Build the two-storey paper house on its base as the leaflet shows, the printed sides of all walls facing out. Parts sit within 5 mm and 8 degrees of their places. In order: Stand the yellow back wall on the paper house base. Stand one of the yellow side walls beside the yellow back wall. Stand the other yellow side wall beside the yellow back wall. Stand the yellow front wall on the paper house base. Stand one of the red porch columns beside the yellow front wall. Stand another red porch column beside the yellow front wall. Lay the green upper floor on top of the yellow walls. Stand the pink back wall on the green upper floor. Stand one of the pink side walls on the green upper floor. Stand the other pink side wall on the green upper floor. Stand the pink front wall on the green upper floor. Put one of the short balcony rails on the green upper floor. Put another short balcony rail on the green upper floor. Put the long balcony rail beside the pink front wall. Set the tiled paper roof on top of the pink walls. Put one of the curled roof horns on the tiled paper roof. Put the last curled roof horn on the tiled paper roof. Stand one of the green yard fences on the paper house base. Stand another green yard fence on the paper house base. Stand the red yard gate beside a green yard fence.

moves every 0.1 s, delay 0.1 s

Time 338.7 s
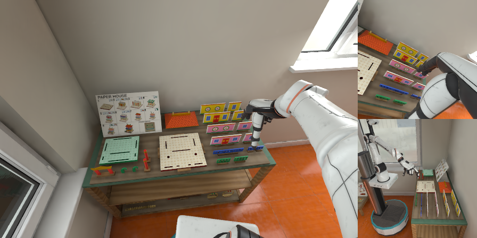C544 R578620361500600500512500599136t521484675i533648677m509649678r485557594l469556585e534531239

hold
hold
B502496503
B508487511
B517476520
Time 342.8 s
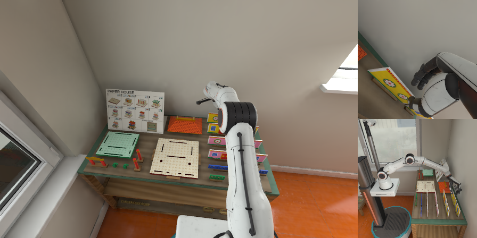C544 R580677455549586487515506599024t522544675i533589677m509589677r486557593l470556584e545579334

hold
R501501499t500501501i500497501m500496501
R502505499t500506500i500496500
R502511499t500507500i500495500m500495500
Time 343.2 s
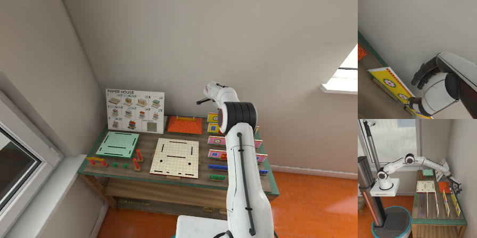C544 R580677455549586487515506599030t521541677i533592678m509592678r486557594l470556585e545579334

R501517499t500506500i500494500m500494500
R501519499t500505500m500494500
R501514499t500505500i500494500m500494500
R501507499t500505500i500494500m500494500
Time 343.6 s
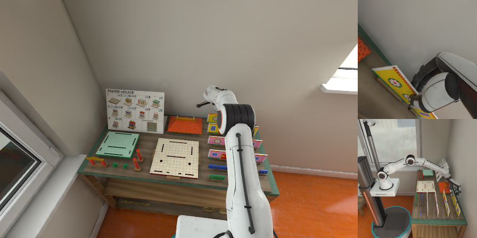C544 R581684455549586487515507599014t522549677i533584678m509584678r486557594l470556585e545583335

R500503499t500505500i500494500m500494500
R500500499t500505500i500494500m500494500
Rt500503499i500498499m500498499
Rt501510496i499496498m500496497r500500498l500500498
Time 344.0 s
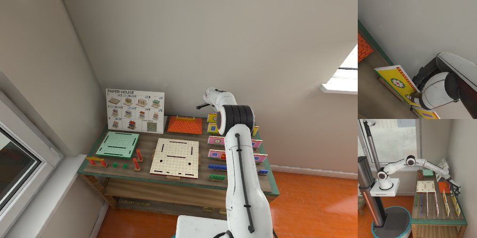C544 R581687455549586487515506599003t521553678i534578679m509577679r486557594l470556585e545584336

Rt502517494i498493497m500493496r500500496l501500496
Rt502519493i498491497m499492496r500500496l501501496
Rm499491496r500500496l501501496
Rt502519494r500500496l501501496
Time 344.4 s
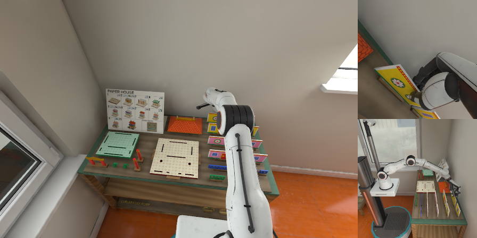C544 R581687455549586487515506599001t522555676i533577678m509577678r486557590l470556581e545584336

Rr500501496
Rr500501496l500501497
Ri498490496r500501496l500501497
hold
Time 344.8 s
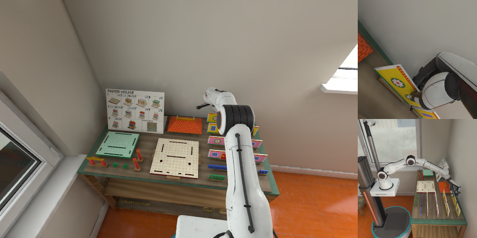C544 R581687455549586487515506599001t522555677i534578678m509577678r486558585l470557577e545584336

Rr499501497l500501497
hold
R500498498r499502498l500501498
hold
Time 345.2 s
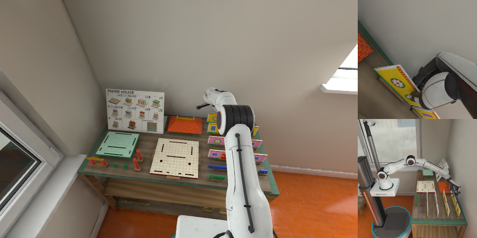C544 R581687455549586487515506599001t522555677i534577678m509577678r486559581l469559573e545584336

R500498498
Rr500502499
hold
hold
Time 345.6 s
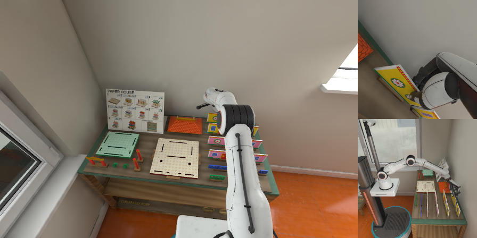C544 R581686455549586487515506599001t522555677i534577678m509577678r486561580l469559572e545583335

R500493499
R500485499500501500500
R500472497500503500500
R499462495501505500500
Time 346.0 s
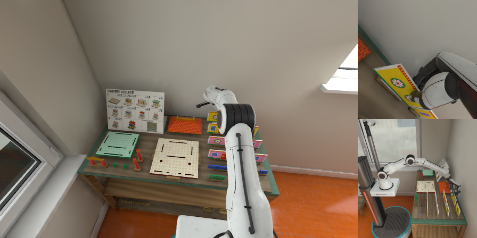C544 R581682455549586487516506599001t522555677i534577678m509577678r486561580l469559572e545582335

R497453490502510501500
R494449485502518501500
R492452481503524502500
R490458479503528502500
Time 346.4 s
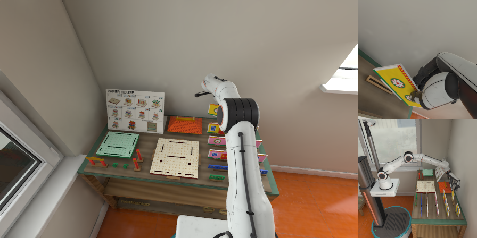C544 R578662450544588481535502594001t522555677i534577678m509577678r486561580l469559572e543573331

R490466477503530502500
R488473478503531503500
R487480478503532504500
R486486479503532504500
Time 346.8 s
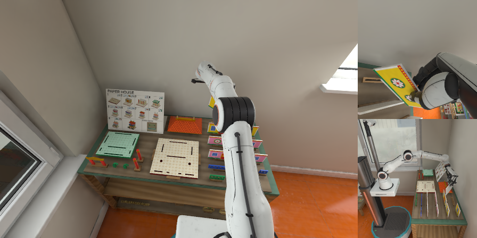C544 R573649440527592472573499569001t522555677i534577678m509577678r486561580l469559572e539571329

R485492479504533505500
R484498479504534506500
R481503479504534506500
R478507479505535507500
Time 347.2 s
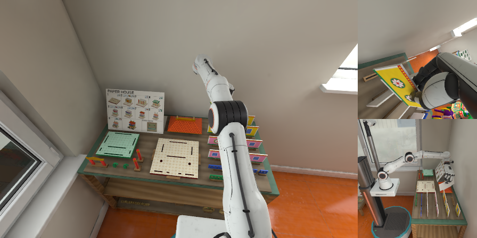C544 R564646432504596472597503525001t522555677i534577678m509577678r486561580l469559572e537577333

R476510478504534506500
R474512477503534506500
R471514477502533505500
R469513476500533505500
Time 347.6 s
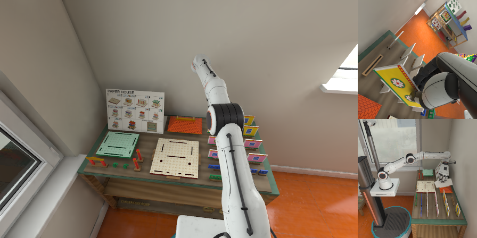C544 R552651425484597485596512474001t522555677i534577678m509577678r486561580l469559572e537581335

R467513475498533505500
R466512475497532505500
R465513476496531506500
R464514477495531507500
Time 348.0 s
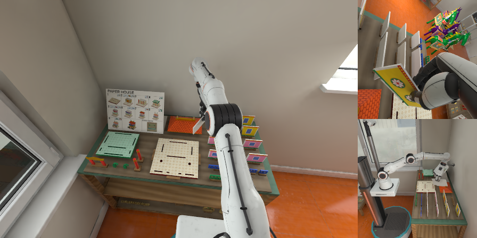C544 R536656416472596495571517432001t522555677i534577678m509577678r486561580l469559572e536582335

R466515480494530507500
R466516482494529508500
R465519486494528509500
R466521489494527509500
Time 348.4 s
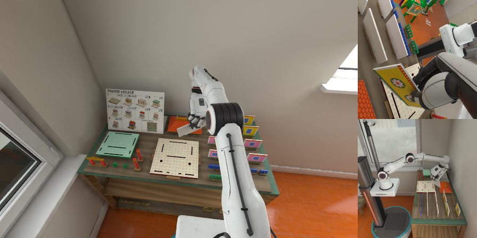C544 R520663409463593503532516407001t522555677i534577678m509577678r486561580l469559572e536580334

R466526493493525509500
R467528497494523510500
R473525499496519509500
R483517500497513506500
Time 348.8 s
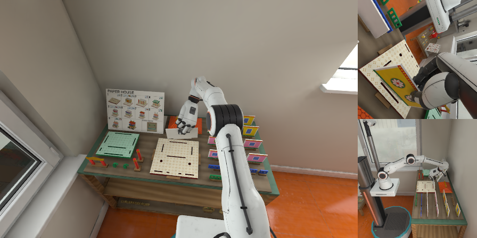C544 R504675408454588510494508400001t522555677i534577678m509577678r486561580l469559572e537583335

R492509500499507504500
R498503500
hold
hold
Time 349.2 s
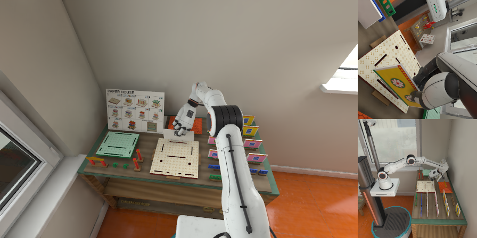C544 R500679408452587512485506401001t522555677i534577678m509577678r486561580l469559572e537584336

hold
R501501500499500501500
R501503501498499501500
R500505501498498501500
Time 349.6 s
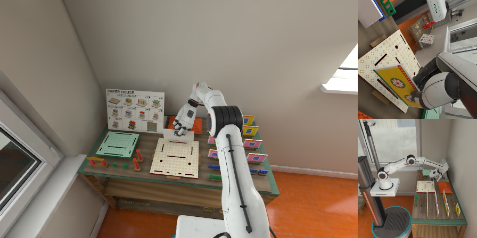C544 R500679409451586511485505401001t522555677i534577678m509577678r486561580l469559572e538585336

R500505501498498502500
R500505500
R501505500
R500504499500500500500
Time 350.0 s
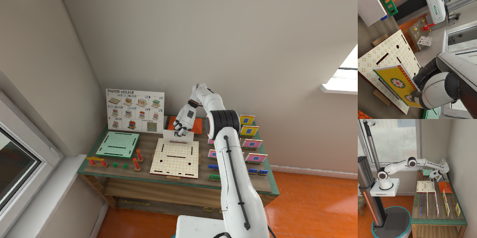C544 R500682409449586508488502401001t522555677i534577678m509577678r486561580l469559572e538592339

R501504499
R501504499
R501504499
R500504499
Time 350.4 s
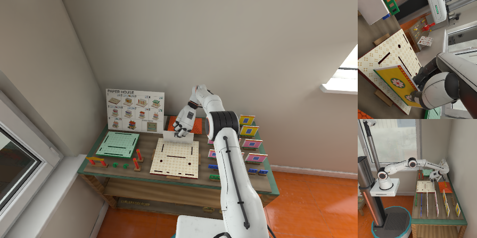C544 R500684409449586508488502401001t522555677i534577678m509577678r486561580l469559572e538593339

R500505499
R501503499
hold
R501500499
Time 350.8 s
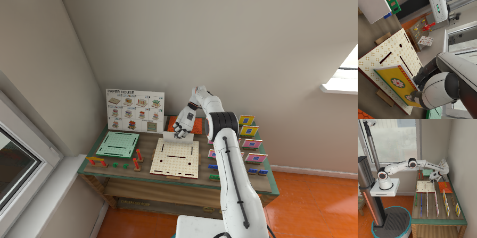C544 R500686409449586508488502401001t522555677i534577678m509577678r486561580l469559572e538594340

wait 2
Rt502511496i499494498m499494497
R501499498t500502500i500499500m500499500
Rt500499500i500501500m500501500
Rt500499500i500502500m500502500
R500499499t500499500i500502500m500502500
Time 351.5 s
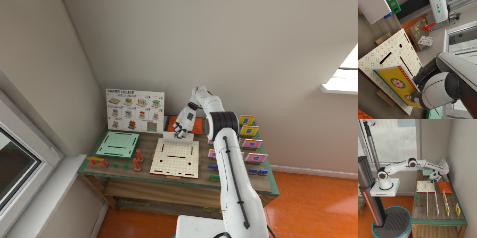C544 R500686409449586508488502401004t521553677i534578678m509579679r486561580l469559572e538594339

Rt500498500i500503500m500503500
Rt500495500i500505500m500505500r500498503l501498503
Rr500497505l500498505
Rt500501500i499500500m500500499r500497509l501496506
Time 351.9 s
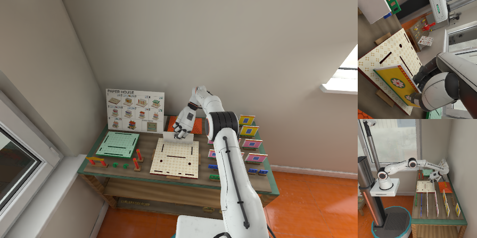C544 R500686409449586508488502401012t521550677i534583678m509583678r486560582l469558574e538594339

R501496499t500497500i500503500m500504500r500499506l501498507
R501492499t500491500i500509500m500509500r500500505l501500505
R501484499m500509500r500500503l500501504
R501477499r500500503l500500503
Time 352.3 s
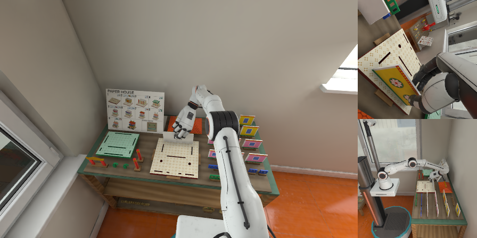C544 R500683409449586508488502401025t521543677i534590678m509590678r486558590l470556582e538593339

R510474498501493498500r500500503
R523477496502485494500r500499502
R532482496504478492500l501500501
R537487497505474492500r500499501
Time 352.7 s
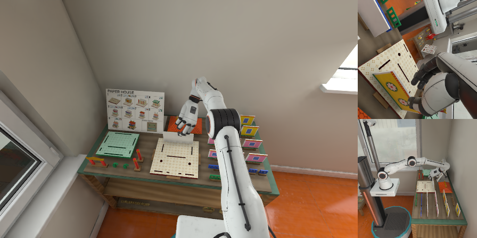C544 R507673408453588503503505400031t521540677i534593678m509593678r486557593l469555584e537590338

R540490497506472492500
R542490497507470492500
R543490498508469493500
R543490500508469494500
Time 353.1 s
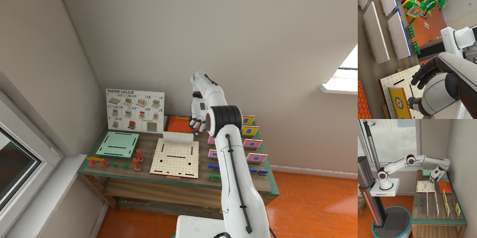C544 R525669407462592495545514412031t521540677i534593678m509593678r486557594l470555585e537585336

R543490503507469496500
R543488505507468497500
R543487508507468498500
R542486511506468499500
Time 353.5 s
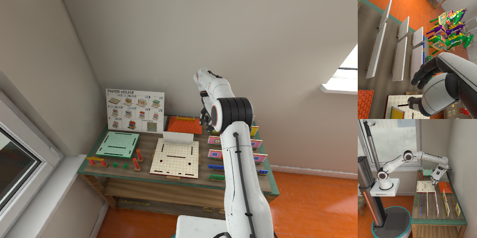C544 R544665409469594490581521444031t521540677i534593678m509593678r486557594l470555585e538572330

R542486514505468500500
R542486516505467500500
R540487517505468500500
R541487518505467501500
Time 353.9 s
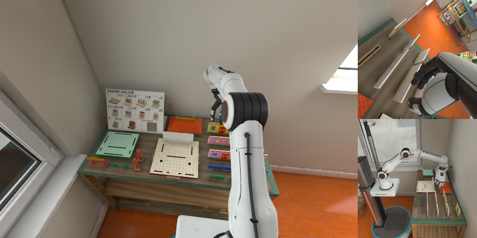C544 R562659415474595482596525491031t521540677i534593678m509593678r486557594l470555585e543564325

R540490517505467501500
R541492517506467501500
R541496515507468502500
R542499513507468503500
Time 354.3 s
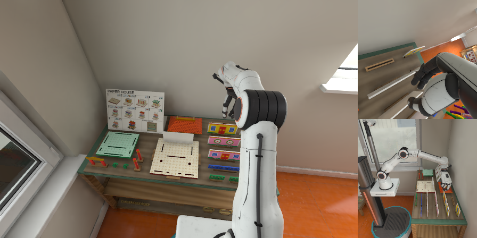C544 R580655423482595476588527540031t521540677i534593678m509593678r486557594l470555585e550560321

R540504510508470504500
R539507508509472505500
R538511504509474506500
R537514501510476506500
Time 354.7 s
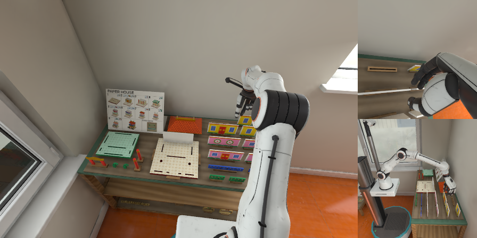C544 R597658427486596477559527576031t521540677i534593678m509593678r486557594l470555585e560559318

R535517499510478506500
R533518497511480505500
R532521495512483505500
R531524492513485504500
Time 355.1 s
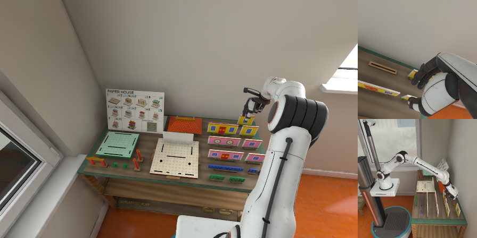C544 R611666427485598485528519594031t521540677i534593678m509593678r486557594l470555585e572562316

R527523491514488503500
R521521491514493502500
R513514493510497501500
R505506496
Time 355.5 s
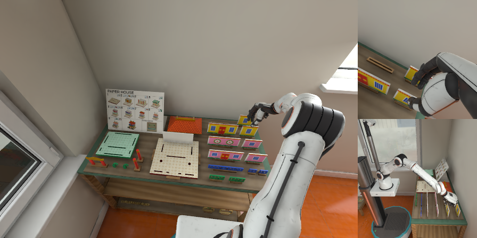C544 R622675424483599500512502599031t521540677i534593678m509593678r486557594l470555585e581566314

R500501498501500500500
R499500499
hold
hold
hold
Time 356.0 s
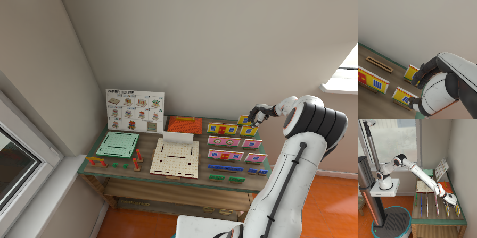C544 R622676424483598502511500599031t521540677i534593678m509593678r486557594l470555585e583566313

R498499500
hold
R499499499
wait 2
R501504499t500505500i500495500m500496500
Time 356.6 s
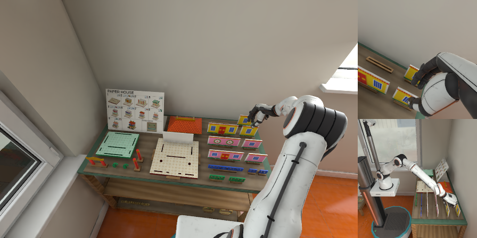C544 R622676424483598502512500599031t521540677i534593678m509593678r486557594l470555585e582566313

R501511498t500506500i500494500m500495500
R501517498t500506500i500493500m500495500
R500518499t500506500i500493500m500495500
R500515499t500505500i500493500m500495500
